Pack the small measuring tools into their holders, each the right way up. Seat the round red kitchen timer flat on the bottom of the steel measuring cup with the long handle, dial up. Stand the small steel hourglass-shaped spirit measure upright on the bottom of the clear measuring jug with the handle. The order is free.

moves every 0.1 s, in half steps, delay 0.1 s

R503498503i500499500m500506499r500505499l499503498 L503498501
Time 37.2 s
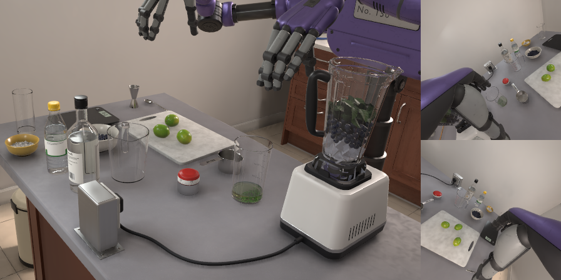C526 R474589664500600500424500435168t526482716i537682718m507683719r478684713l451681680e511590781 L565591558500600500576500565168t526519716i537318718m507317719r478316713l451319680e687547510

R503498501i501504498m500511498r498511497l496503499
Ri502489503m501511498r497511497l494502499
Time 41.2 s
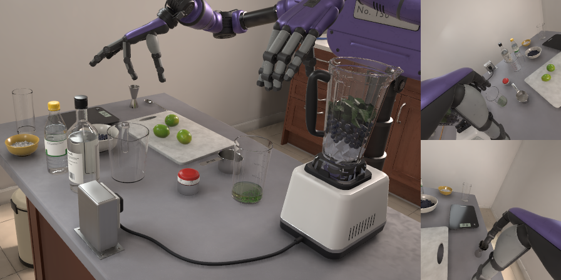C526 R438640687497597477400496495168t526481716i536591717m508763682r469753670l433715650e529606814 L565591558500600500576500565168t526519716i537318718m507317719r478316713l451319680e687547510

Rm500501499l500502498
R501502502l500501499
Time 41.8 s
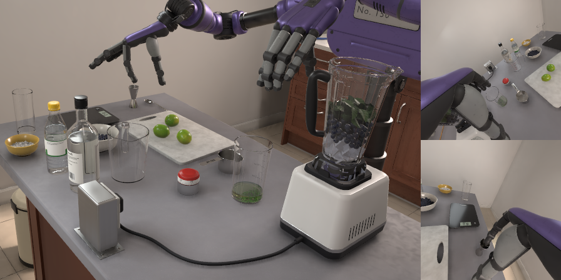C526 R438644687497597478400496495168t526481716i536591717m508765681r469753670l434715650e529607813 L565591558500600500576500565168t526519716i537318718m507317719r478316713l451319680e687547510

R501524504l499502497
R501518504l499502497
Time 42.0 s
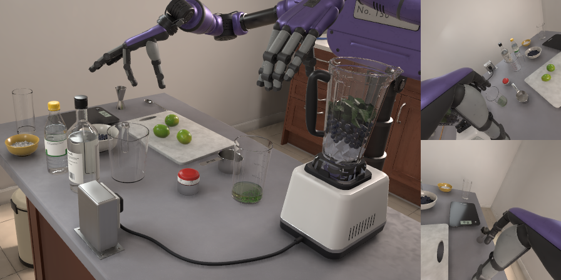C526 R438647686497597478400496495168t526481716i536591717m508767679r469753670l435713653e530609813 L565591558500600500576500565168t526519716i537318718m507317719r478316713l451319680e687547510

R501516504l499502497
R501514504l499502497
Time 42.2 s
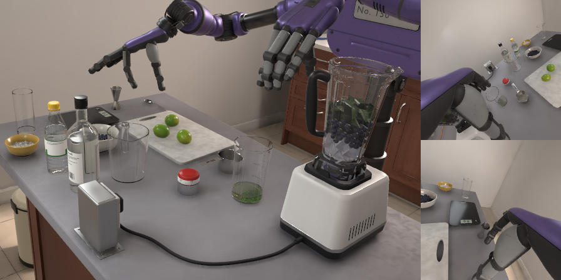C526 R438649686497597478400496495168t526481716i536591717m508768678r469753670l434713653e530609814 L565591558500600500576500565168t526519716i537318718m507317719r478316713l451319680e687547510

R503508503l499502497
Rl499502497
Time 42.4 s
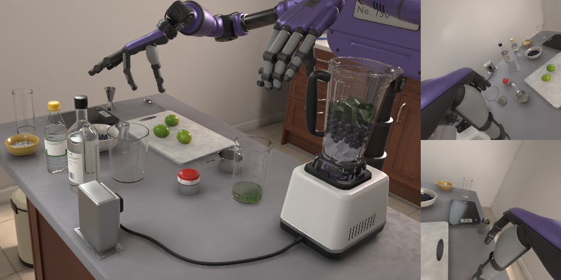C526 R438651687497597478400496495168t526481716i536591717m508768678r469753670l435711655e531610814 L565591558500600500576500565168t526519716i537318718m507317719r478316713l451319680e687547510

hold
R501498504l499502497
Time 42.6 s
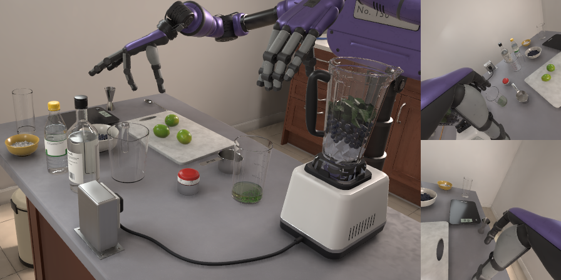C526 R438651687497597478400496495168t526481716i536591717m508768678r469753670l435710657e531610814 L565591558500600500576500565168t526519716i537318718m507317719r478316713l451319680e687547510

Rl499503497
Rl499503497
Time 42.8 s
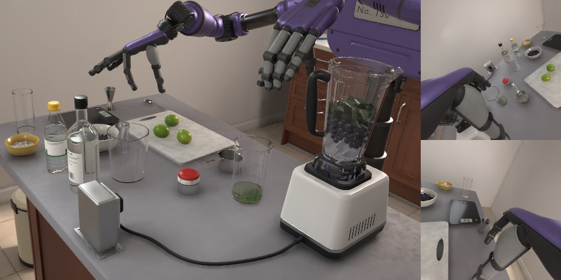C526 R438651687497597478400496495168t526481716i536591717m508768678r469753670l436709658e531610814 L565591558500600500576500565168t526519716i537318718m507317719r478316713l451319680e687547510

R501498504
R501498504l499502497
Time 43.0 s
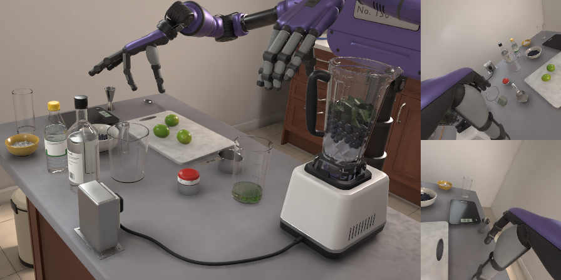C526 R438651687497597478400496495168t526481716i536591717m508768678r469753670l435711655e531610814 L565591558500600500576500565168t526519716i537318718m507317719r478316713l451319680e687547510

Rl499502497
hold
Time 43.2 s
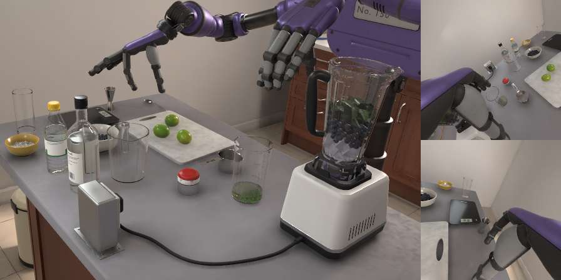C526 R438651687497597478400496495168t526481716i536591717m508768678r469753670l435712654e531610814 L565591558500600500576500565168t526519716i537318718m507317719r478316713l451319680e687547510

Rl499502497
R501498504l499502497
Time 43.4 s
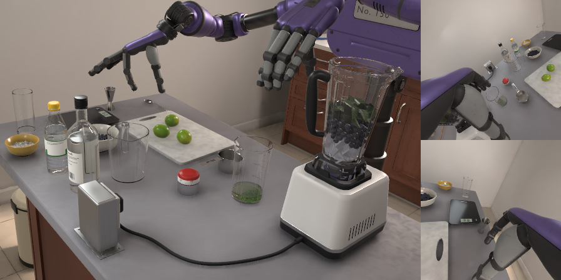C526 R438651687497597478400496495168t526481716i536591717m508768678r469753670l434714652e531610814 L565591558500600500576500565168t526519716i537318718m507317719r478316713l451319680e687547510

R501488504l499502497
R501474504
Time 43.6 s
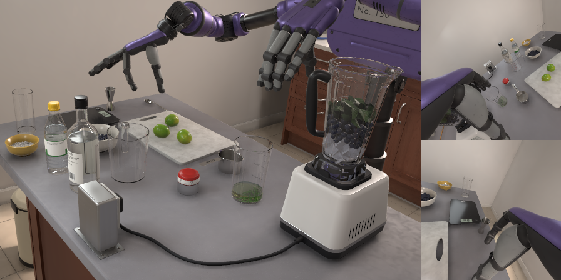C526 R438651687497597478400496495168t526481716i536591717m508768678r469753670l433715650e531610814 L565591558500600500576500565168t526519716i537318718m507317719r478316713l451319680e687547510

R494456500
R483444493
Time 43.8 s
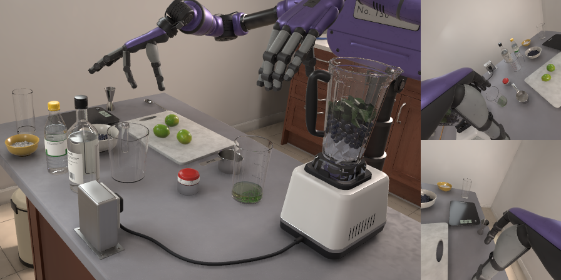C526 R437647687497597478400496496168t526481716i536591717m508768678r469753670l433716649e530609814 L565591558500600500576500565168t526519716i537318718m507317719r478316713l451319680e687547510

R459452481
R435472466
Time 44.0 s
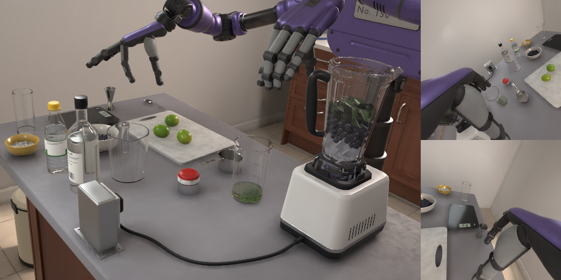C526 R434641685497597478400496496168t526481716i536591717m508768678r469753670l433716649e529609811 L565591558500600500576500565168t526519716i537318718m507317719r478316713l451319680e687547510

R426490461e464520398
R431492463e470512411
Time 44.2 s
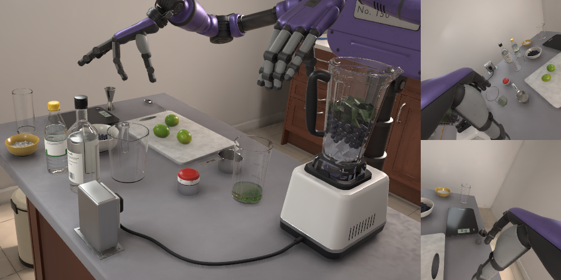C526 R426639681499598478400498495168t526481716i536591717m508768678r469753670l433716648e525610803 L565591558500600500576501565168t526519716i537318718m507317719r478316713l451319680e687547510

R451494475
R471502485
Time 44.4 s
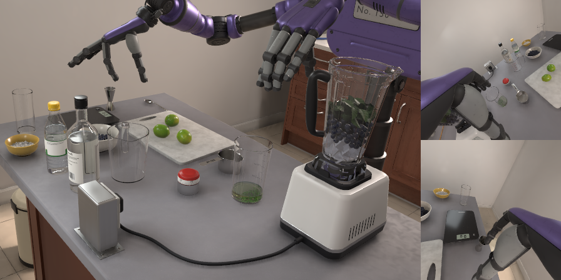C526 R419639677501598479400499494168t526481716i536591717m508768678r470753670l433716648e521609794 L565591558500600500576500565168t526519716i537318718m507317719r478316713l451319680e687547510

R487506492
R496506499
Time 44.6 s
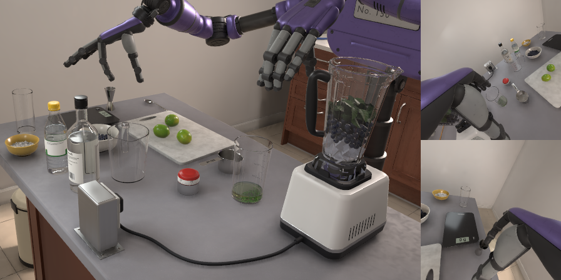C526 R416639676500598479400498494168t526481716i536591717m508768678r470753670l433716648e520610790 L565591558500600500576500565168t526519716i537318718m507317719r478316713l451319680e687547510

hold
hold
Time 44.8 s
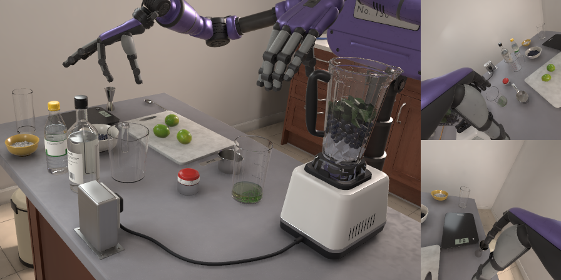C526 R416640675498598478400497495168t526481716i536591717m508768678r470753670l433716648e520610790 L565591558500600500576500565168t526519716i537318718m507317719r478316713l451319680e687547510

hold
hold
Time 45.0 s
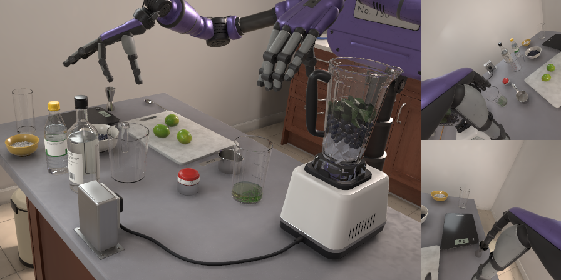C526 R416640676497597478400496495168t526481716i536591717m508768678r470753670l433716648e520611791 L565591558500600500576500565168t526519716i537318718m507317719r478316713l451319680e687547510

R501514502
R499528503
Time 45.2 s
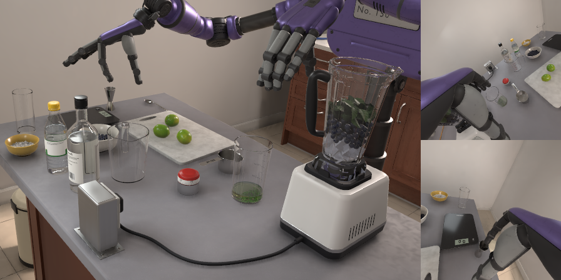C526 R416640675497597478400496495168t526481716i536591717m508768678r470753670l433716648e521611791 L565591558500600500576500565168t526519716i537318718m507317719r478316713l451319680e687547510

R501534502
R501528502498500501500
